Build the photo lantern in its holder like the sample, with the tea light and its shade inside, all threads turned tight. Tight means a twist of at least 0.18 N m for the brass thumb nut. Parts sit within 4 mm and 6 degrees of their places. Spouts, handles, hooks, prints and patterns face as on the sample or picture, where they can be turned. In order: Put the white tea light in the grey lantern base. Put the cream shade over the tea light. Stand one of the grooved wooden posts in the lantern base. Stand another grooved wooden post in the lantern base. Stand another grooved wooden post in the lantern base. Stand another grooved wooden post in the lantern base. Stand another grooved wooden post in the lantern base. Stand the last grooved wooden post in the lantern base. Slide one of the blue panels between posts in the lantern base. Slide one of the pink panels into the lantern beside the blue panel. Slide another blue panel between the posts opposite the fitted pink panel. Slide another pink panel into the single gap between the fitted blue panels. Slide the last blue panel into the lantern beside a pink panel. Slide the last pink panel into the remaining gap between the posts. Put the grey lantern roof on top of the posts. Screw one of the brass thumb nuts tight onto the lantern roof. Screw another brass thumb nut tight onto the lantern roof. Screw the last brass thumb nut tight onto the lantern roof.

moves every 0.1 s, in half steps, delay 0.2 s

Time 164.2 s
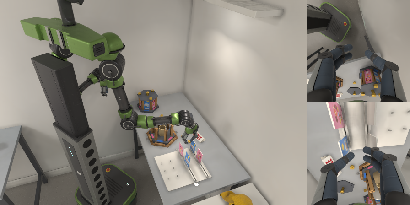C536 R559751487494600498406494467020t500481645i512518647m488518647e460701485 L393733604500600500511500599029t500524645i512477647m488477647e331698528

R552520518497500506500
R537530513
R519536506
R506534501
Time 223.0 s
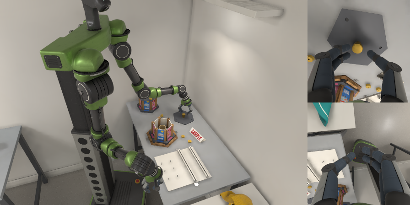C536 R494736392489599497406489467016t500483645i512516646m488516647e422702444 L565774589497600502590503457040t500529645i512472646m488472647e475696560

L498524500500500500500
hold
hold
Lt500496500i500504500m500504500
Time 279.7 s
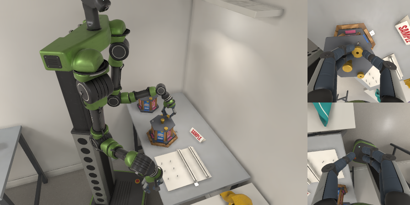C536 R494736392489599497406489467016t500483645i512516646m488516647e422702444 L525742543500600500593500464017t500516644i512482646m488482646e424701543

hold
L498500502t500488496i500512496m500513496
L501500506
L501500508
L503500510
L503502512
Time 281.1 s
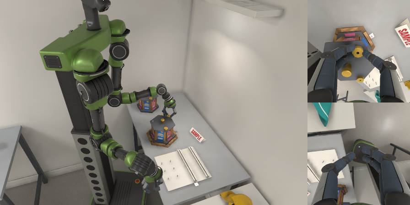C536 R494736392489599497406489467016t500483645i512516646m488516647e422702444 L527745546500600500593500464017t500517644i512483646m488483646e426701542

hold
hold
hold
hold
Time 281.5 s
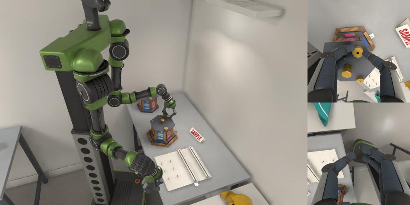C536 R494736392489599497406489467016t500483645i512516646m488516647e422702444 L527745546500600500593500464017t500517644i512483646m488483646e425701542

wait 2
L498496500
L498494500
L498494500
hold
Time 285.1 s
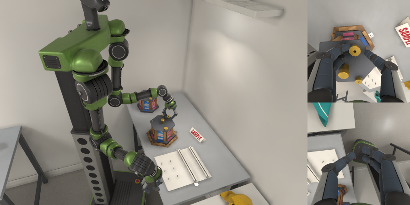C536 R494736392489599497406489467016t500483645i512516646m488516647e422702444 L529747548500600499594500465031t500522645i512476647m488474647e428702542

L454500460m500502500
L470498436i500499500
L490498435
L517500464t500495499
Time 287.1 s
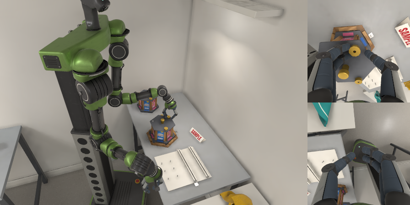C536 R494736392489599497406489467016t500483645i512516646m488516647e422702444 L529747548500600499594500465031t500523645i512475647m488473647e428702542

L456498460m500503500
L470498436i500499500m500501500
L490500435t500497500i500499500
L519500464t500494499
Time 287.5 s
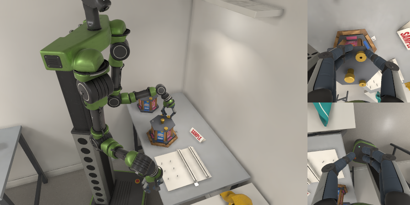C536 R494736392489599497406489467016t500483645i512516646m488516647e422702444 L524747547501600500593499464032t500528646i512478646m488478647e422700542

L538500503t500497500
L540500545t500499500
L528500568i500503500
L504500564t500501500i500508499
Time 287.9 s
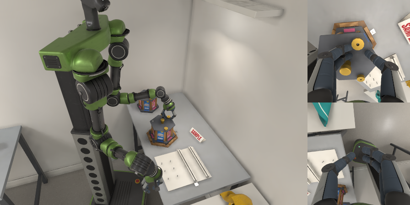C536 R494736392489599497406489467016t500483645i512516646m488516647e422702444 L527747542500600500593500464030t500522646i512473647m488478647e426701543

L480498542
L462498497i500502500
L456498460
L470498436i500499500
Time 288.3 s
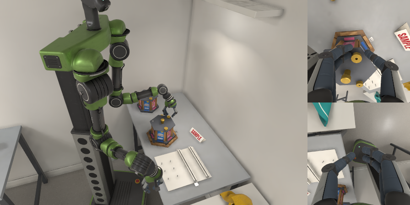C536 R494736392489599497406489467016t500483645i512516646m488516647e422702444 L527747551500600499593500465028t500523646i512479647m488477647e425701541

L490500435t500497499
L519500464t500494499
L538500503t500497500
L540500545t500499500
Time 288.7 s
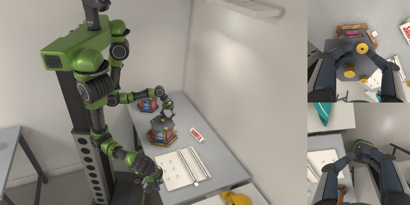C536 R494736392489599497406489467016t500483645i512516646m488516647e422702444 L523747542500600500593500464029t500524646i512478647m488478647e422701543

L530500568
L506500564t500501500i500507499
L480498542i500506499
L462498497i500502500
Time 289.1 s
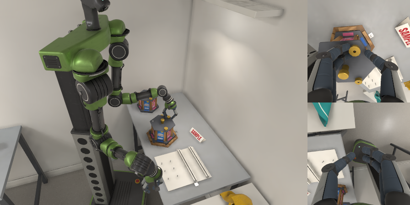C536 R494736392489599497406489467016t500483645i512516646m488516647e422702444 L529747548500600499594500465031t500522646i512475647m488473648e428702542

L454498460
L470498436
L490500437t500497499
L519500464t500494499
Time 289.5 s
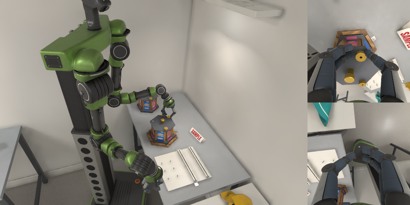C536 R494736392489599497406489467016t500483645i512516646m488516647e422702444 L524747547501600500593499465032t500527646i512478647m488478647e422700542

L538500503t500498500
L540500543
L530500568
L506500564i500507498
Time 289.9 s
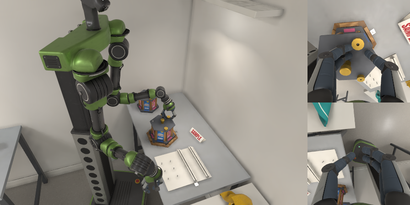C536 R494736392490599497406489467016t500483645i512516646m488516647e422702444 L527747542500600500593500464030t500523646i512473648m488478647e426701543

L480498542i500506498
L462498499i500501499m500506498
L457500464m500502499
L481498462
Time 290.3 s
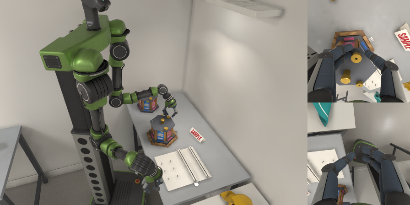C536 R494736392489599497406489467016t500483645i512516646m488516647e422702444 L527747551500600499593500465028t500523646i512479646m488477647e425701541

L506500477
L517500492t500495498
Lt500496498
Lt500499499
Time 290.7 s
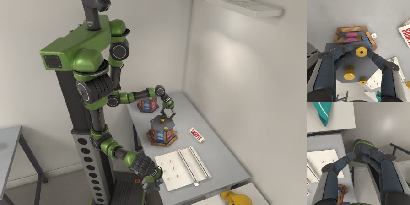C536 R494736392489599497406489467016t500483645i512516646m488516647e422702444 L525747546500600500593500464030t500525646i512478646m488478646e424701542

hold
Lt500501501
hold
hold
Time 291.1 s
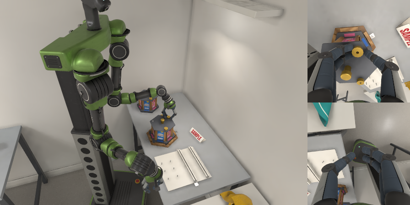C536 R494736392489599497406489467016t500483645i512516646m488516647e422702444 L527747546500600500593500464028t500523645i512478646m488478646e425701542

L505500492
L511500487
L517500511
L517500539i500503500
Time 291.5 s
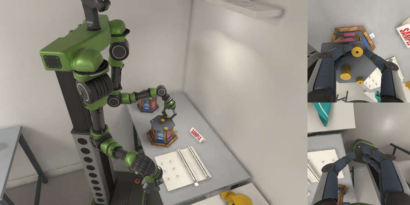C536 R494736392489599497406489467016t500483645i512516646m488516647e422702444 L527747545500600500593500464029t500523646i512475646m488478646e426701543

L500500548i500505500m500501500
L481500536
L462500497i500501500m500506499
L456500460m500502500
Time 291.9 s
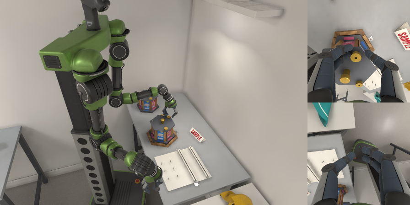C536 R494736392489599497406489467016t500483645i512516646m488516647e422702444 L528747551500600499593500464029t500523646i512479647m488476647e427702541

L470498436i500499500
L490500435t500497499
L519498464t500494498
L538498503t500497499
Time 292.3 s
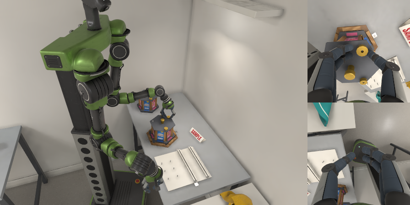C536 R494736392489599497406489467016t500483645i512516646m488516647e422702444 L523747543500600500593500464030t500525646i512478647m488478647e421700543

L540500543t500499500
L528500568t500501500
L504500564i500507499
L480498542
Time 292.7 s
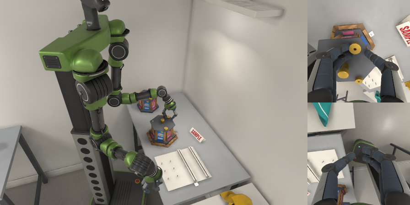C536 R494736392489599497406489467016t500483645i512516646m488516647e422702444 L528747546500600499594500465031t500522645i512474647m488475647e427702543

L462500497m500505499
L456500460
L472498436
L490500435t500497500
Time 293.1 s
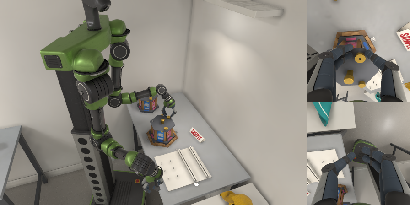C536 R494736392489599497406489467016t500483645i512516646m488516647e422702444 L525747549501600500593499464031t500526646i512478647m488478647e423701541

L519498464500498500500t500494500
L538500503500496500500t500497500
L540500545500494500500t500499500
L528500570500494500500i500502499
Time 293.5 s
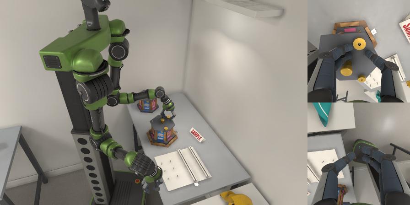C536 R494736392489599497406489467016t500483645i512516646m488516647e422702444 L526747542500600500594500465029t500523646i512476647m488478647e424701544

L504500564t500501500i500507499
L477498540500496498500i500505499
L461500495500494500500i500502500
L456500458500494500500
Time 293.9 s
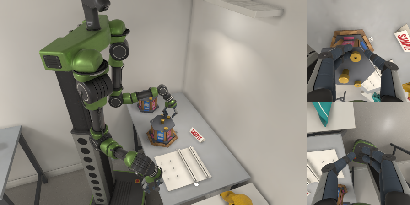C536 R494736392489599497406489467016t500483645i512516646m488516647e422702444 L528747551500600499595500468029t500523646i512478647m488476647e427702542

L474498436500494500500i500499500
L496500434500494500500t500497499
L521500466500494500500t500494499
L539498507500494500500t500497499
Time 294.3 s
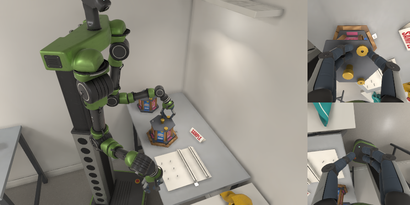C536 R494736392489599497406489467016t500483645i512516646m488516647e422702444 L524747543500600500596500472030t500525646i512478647m488478647e421700543

L536498547500494500500t500499500
L522500570500494500500
L495500563t500501500i500507499
L473500540500496498500i500506499m500504499
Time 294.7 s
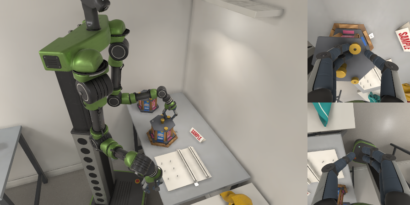C536 R494736392489599497406489467016t500483645i512516646m488516647e422702444 L528747547499600499597500476032t500522645i512474647m488474648e427702543

L461500493500494498500i500502499m500506498
L462498457500494500500m500502499
L488498459502494500500i500499500
L512500479
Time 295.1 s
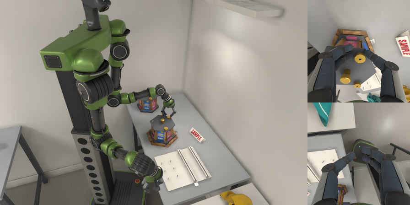C536 R494736392489599497406489467016t500483645i512516646m488516647e422702444 L524747549500600500598499479030t500526646i512479646m488478646e422700542

L518500496500496500500t500494499
Lt500499499i500503500m500503500
L504500502498500500500t500501500i500505500m500504500
L500500502500504500500t500502500
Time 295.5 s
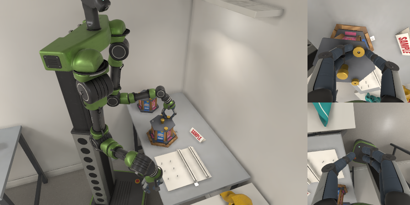C536 R494736392489599497406489467016t500483645i512516646m488516647e422702444 L526747546500600500598500481028t500523645i512478646m488479646e423701543

L498500500500506500500i500499500m500504500
L498498500500506500500t500498500i500502500m500501500
Lt500491497i500507497m500506498
Lt500483494i500514495m500511496
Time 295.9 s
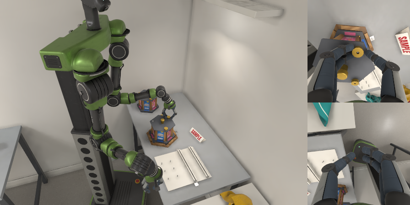C536 R494736392489599497406489467016t500483645i512516646m488516647e422702444 L526747546500600500598500479027t500525645i512480647m488482646e424701543

Lt500479491i500518493m500516493
Lt500483493m500515494
Lt500483493i500517494m500516494
hold
L500498500500510500500
L500498500500528498500i500517493
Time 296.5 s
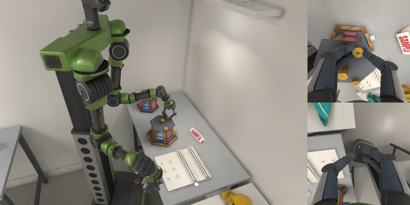C536 R494736392489599497406489467016t500483645i512516646m488516647e422702444 L526748546500600500598500478016t500517643i512483646m488485645e424701543

L500498500500546498500
L500498500500558498500
L500498500500564500500
L500498498500568500500
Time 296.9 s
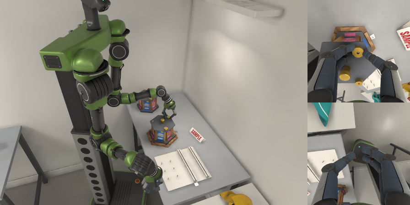C536 R494736392489599497406489467016t500483645i512516646m488516647e422702444 L526748546500600500592500462016t500517643i512483646m488485645e425701542

L500498498500568500500
L498498498500568498500
L498498498498568498500
L498498498498568500500
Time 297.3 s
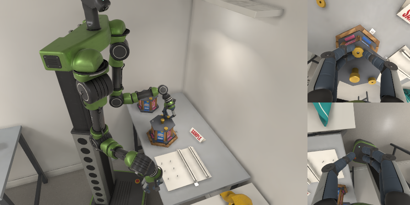C536 R494736392489599497406489467016t500483645i512516646m488516647e422702444 L526748546500600500571500430016t500517643i512483646m488485646e430702542

L498498498498568500500
L498498498500568500500
L498498498500570500500
L498498498500570500500
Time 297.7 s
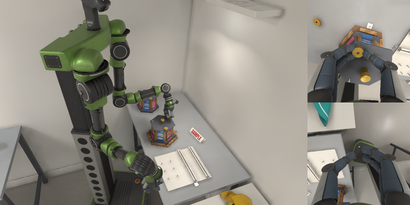C536 R494736392489599497406489467016t500483645i512516646m488516647e422702444 L526748546500600500538500408016t500517643i512483646m488485645e437703543

L498498498498556500500
L500498498498536500500
hold
hold
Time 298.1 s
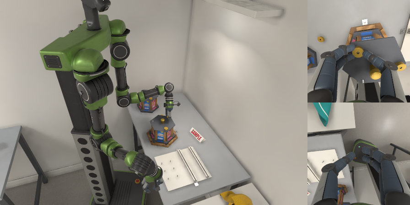C536 R494736392489599497406489467016t500483645i512516646m488516647e422702444 L526748546500600500503500400016t500517643i512483646m488485646e442703544

hold
hold
L498498500500500500500
hold
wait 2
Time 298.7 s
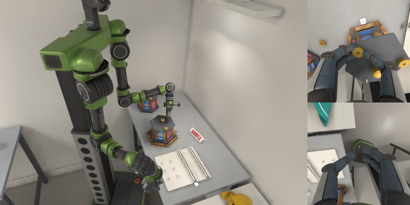C536 R494736392489599497406489467016t500483645i512516646m488516647e422702444 L526748546500600500498500400016t500517643i512484646m488485645e443703544

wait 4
L498498498500498500500t500488496i500512496m500511496
L500496498500496500500t500497499i500504499m500503499
L500496498500496500500t500501500i500499500m500499500
L500498498500492500500
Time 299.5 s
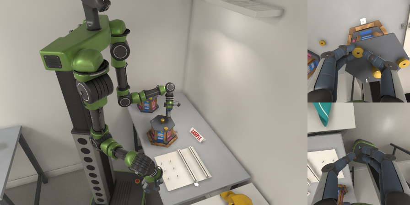C536 R494736392489599497406489467016t500483645i512516646m488516647e422702444 L526748546500600500499500400017t500518643i512483646m488485646e443703544

L500498498500474500500t500501500i500499500m500499500
L500498500500452500500t500502500i500499500m500499500
L498498500500428498500
L498500500500412498500i500499499m500500499
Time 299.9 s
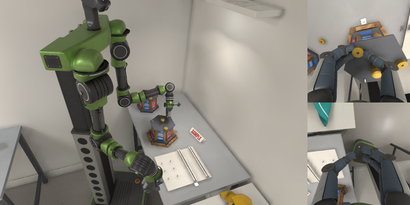C536 R494736392489599497406489467016t500483645i512516646m488516647e422702444 L526747546500600500509500400021t500519643i512481646m488482646e441703544

L498498500500400500500t500498500i500499499
L498498500500396500500
L498498500500396500500
L500498502500398498500t500501502i500502501m500498501
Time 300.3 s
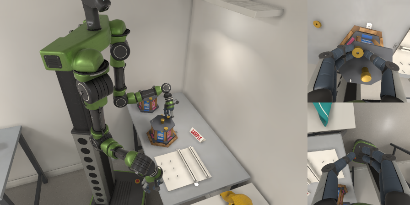C536 R494736392489599497406489467016t500483645i512516646m488516647e422702444 L526747546499600500557500418023t500520644i512480646m488480646e432702542

L500498500500406498500t500504502
L500498500500420498500t500500501i500501500m500501500
L500498500500450498500t500490496i500507497m500509497
Lt500481492i500513495m500515495
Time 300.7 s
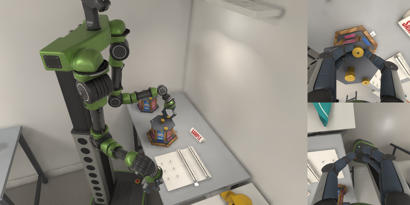C536 R494736392489599497406489467016t500483645i512516646m488516647e422702444 L526747546499600500593501463025t500522645i512480646m488479646e425701543

Lt500483492m500514495
Lt500484494i500513496m500514495
Lm500515495
hold
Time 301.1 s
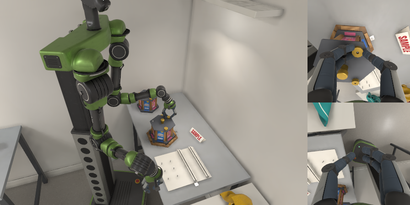C536 R494736392489599497406489467016t500483645i512516646m488516647e422702444 L527747546500600500598500478018t500517643i512482645m488482646e424701543

hold
L498498500500520500500
L498498498500538500500t500482492i500515494m500517494
L498498498500556500500
L498498498500562500500
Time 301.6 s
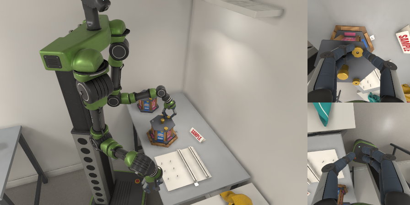C536 R494736392489599497406489467016t500483645i512516646m488516647e422702444 L527747546500600500595500470018t500517644i512482646m488482646e425701543

L498498498500566498500
L498498498500568498500
L498498498500568500500
L498498500500568500500
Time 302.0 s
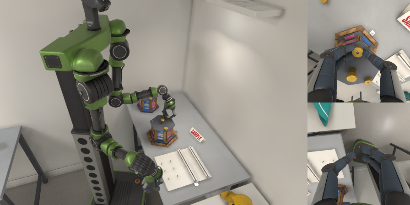C536 R494736392489599497406489467016t500483645i512516646m488516647e422702444 L526747546500600500577500437018t500517644i512482646m488482646e428702542

L498498500500568500500
L498498500498568500500
L498496500498568500500
L500496500500568500500i500518493m500514494
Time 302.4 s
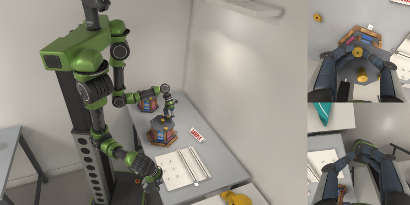C536 R494736392489599497406489467016t500483645i512516646m488516647e422702444 L526747546500600500547500412017t500517644i512481646m488484645e434703543

L502498502500568500500
L502498502500564500500
L502498500500546500500
L502498500
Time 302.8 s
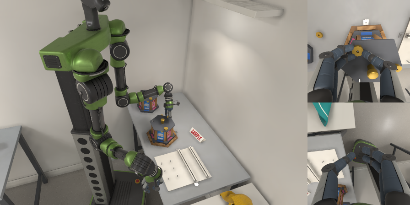C536 R494736392489599497406489467016t500483645i512516646m488516647e422702444 L526747546500600500509500400016t500516643i512480646m488486645e441703544

hold
hold
hold
L498500500500500500500t500484494i500520492m500512495
